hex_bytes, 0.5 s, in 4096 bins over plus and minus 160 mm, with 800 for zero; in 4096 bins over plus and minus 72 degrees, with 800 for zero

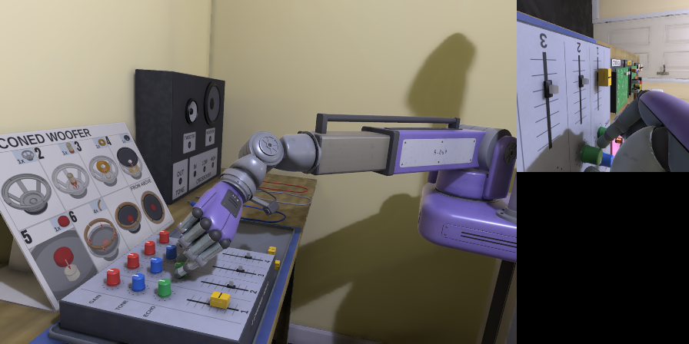R -97 259 483, -69 72 -10, 16 1 -99, 6, tips 15 30 122, 16 69 123, 7 33 72, -7 28 66, -17 31 58. Camera 332, 2 22 98, 100 -7 0

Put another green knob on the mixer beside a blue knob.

7294B268F8787F786FDA07F180B8007F47E38007F480B8897EE81E8697FD814857
